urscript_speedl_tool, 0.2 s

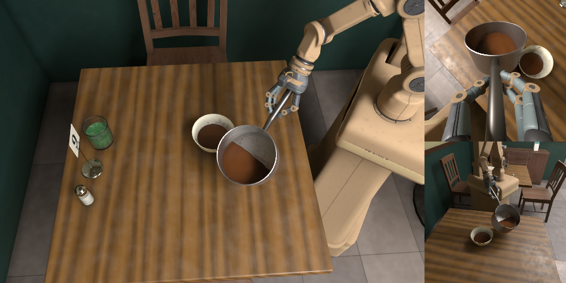R 180 795 579, -36 82 -45, -77 1 64, 8, tips 0 -13 122, 10 14 123, -10 5 123. Camera 1032, 0 86 52, 100 0 0

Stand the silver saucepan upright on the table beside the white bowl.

speedl(in_tool([0.006, 0.037, 0.096, 0.16, 0.36, -0.31]), a=5)
rq_move(255)
set_thumb([0.000, 0.000, 0.000])
set_index([0.000, 0.000, 0.000])
set_middle([0.000, 0.000, 0.000])
